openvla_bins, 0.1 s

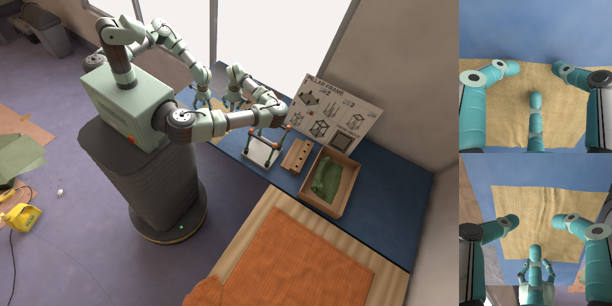R 14 -234 1254, -6 52 85, -91 31 -26, 48, tips 0 -32 147, 28 16 146, -27 16 146. L -156 -273 1409, -7 53 85, 11 -84 53, 47, tips 0 32 147, 28 -15 146, -28 -16 146. Base. Camera 1875, 7 -53 -85

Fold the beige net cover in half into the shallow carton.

127 131 134 127 128 128 86 128 128 128 128 128 128 128 128 128 128 128 128 128 128 128 94 128 128 128 128 128 128 128 128 128 128 128 128
